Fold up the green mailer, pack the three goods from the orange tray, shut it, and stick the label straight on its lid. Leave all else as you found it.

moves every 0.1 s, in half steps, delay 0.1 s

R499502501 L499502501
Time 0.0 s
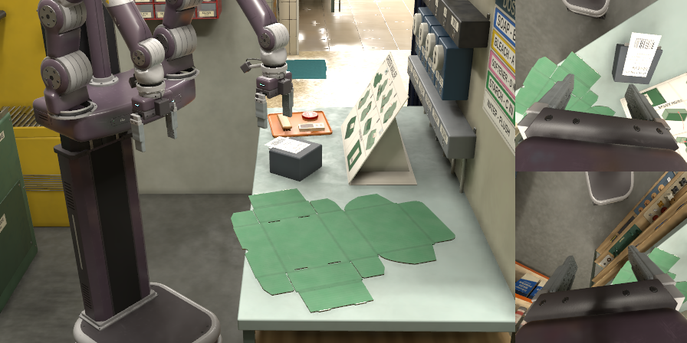C527 R433676648500600501568500573094e397563668 L510678685500600499568500573094e472574720

R499496501 L499496501
R500482500e499482501 L499482501e500482500
R500464500e499464501 L500464500e500464500
R499452501e499454501 L500452500e499454501
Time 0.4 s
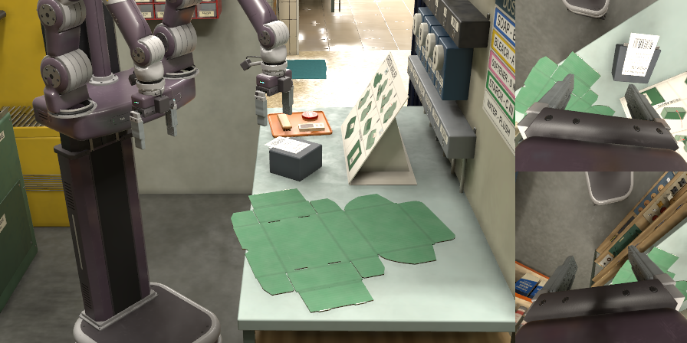C527 R433673648500600501568500573094e396562669 L510675685500600499568500573094e471573720

R499452501e496454502 L497452500e497454503
R499454501e496456502 L497454500e499454501
R497464500e503458497 L499462501e501458499
R499480501e511468494 L500478500e504470496
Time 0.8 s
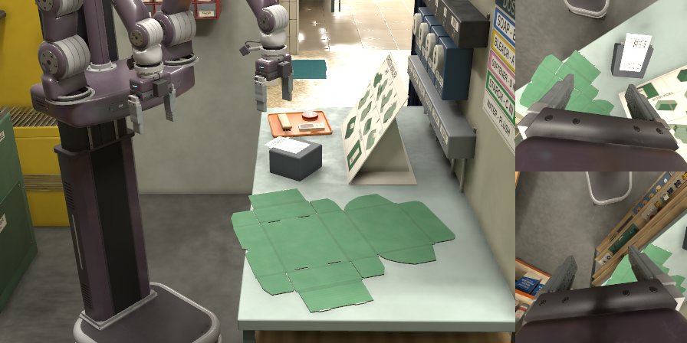C527 R433663648500600501568500573094e395552669 L510665685500600499568500573094e471563720

R500494500
hold
hold
hold
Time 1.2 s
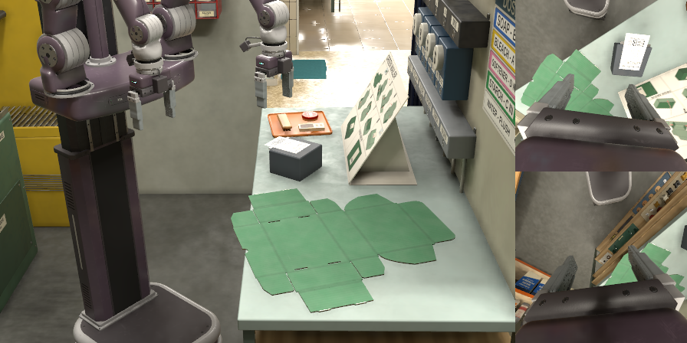C527 R433662648499600501568500573094e397548668 L510663685500600499568500573094e472560720

hold
B501498502
B502493506
B504486513
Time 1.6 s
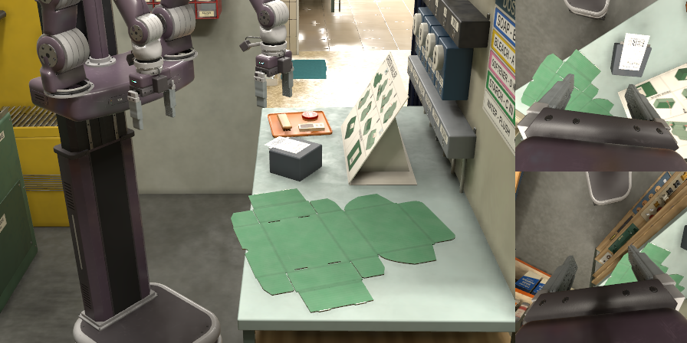C527 R434661648499600501568500573094e397548668 L510663685500600499568500574094e472560720

B507479520
B510472527
B512466534
B514460540
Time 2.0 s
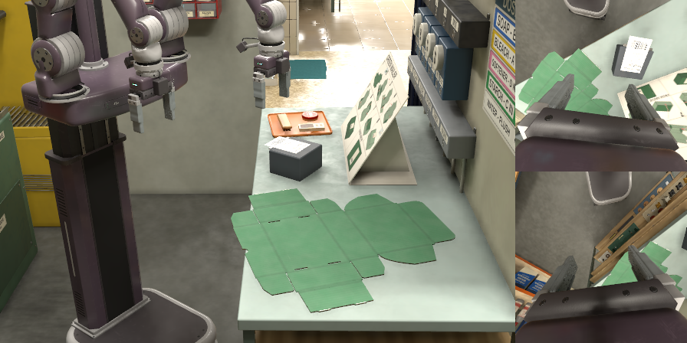C527 R434661641499600500563500578094e396548660 L508663683500600499563500578094e468560716

B516454545
B518449550
B520444554
B522440558
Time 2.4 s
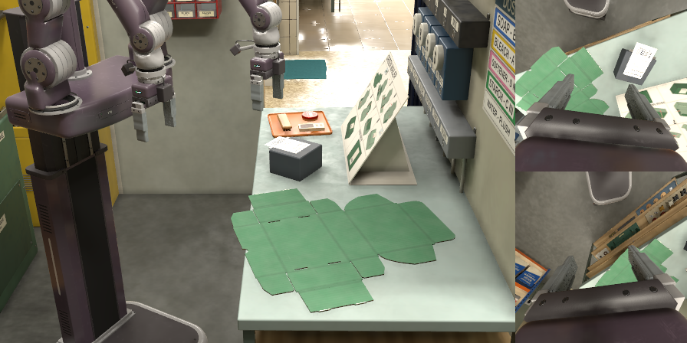C527 R437661628499600500552500585094e397548643 L505663680501600499552500586094e461560707

B524437562
B525434565
B526432567
B526430569
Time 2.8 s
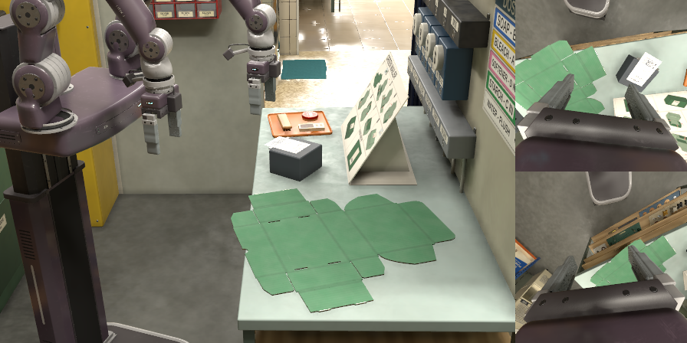C527 R445661611499600500536500593094e402548619 L502663673501600499535500594094e454560693

B527429570
B527430570
B527431568
B526432567
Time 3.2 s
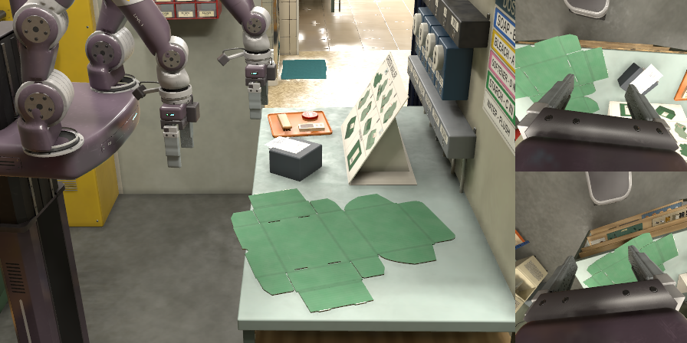C527 R456661593499600500516500599094e413548593 L499663666501600500516500599094e449560677

B525433565
B523436563
B522440559
B521444555
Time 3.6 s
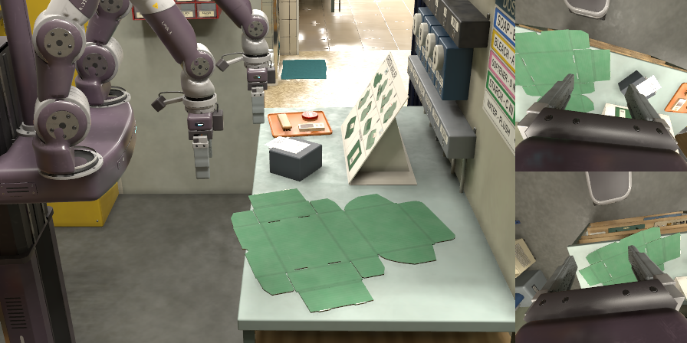C527 R470661580499600500498500600094e428548571 L499663659501600500497500600094e447560660

B519449550
B516454545
B514460540
B512466534
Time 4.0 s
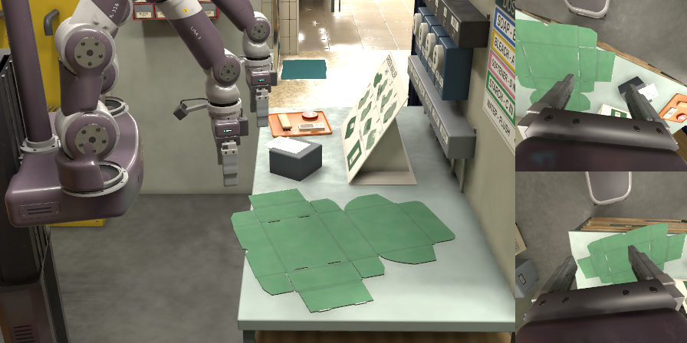C527 R482662571499600500483500599094e442548556 L499663654501600500483500599094e448560647

B510472527
B507478520
B504485514
B502493507
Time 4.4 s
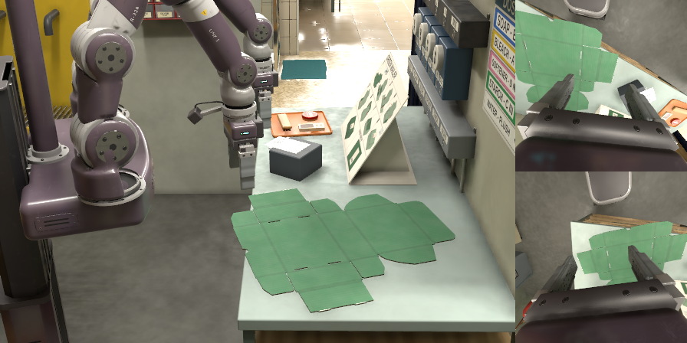C527 R489662567499600500476500597094e451548549 L500663652501600500476500597094e449560639

hold
hold
hold
hold
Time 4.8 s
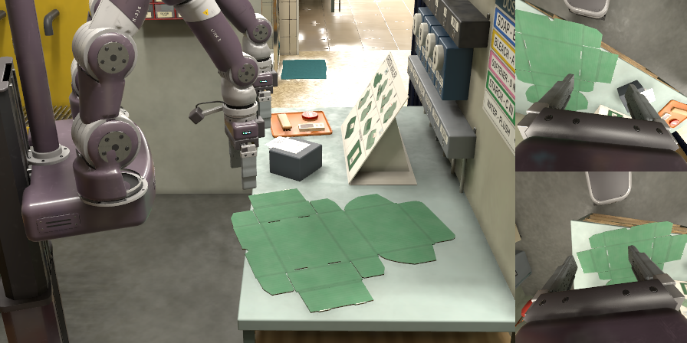C527 R489661568499600500476500597094e452548548 L499663652501600500475500597094e450560638

hold
hold
hold
R538526497500500497460 L519526506500500497460
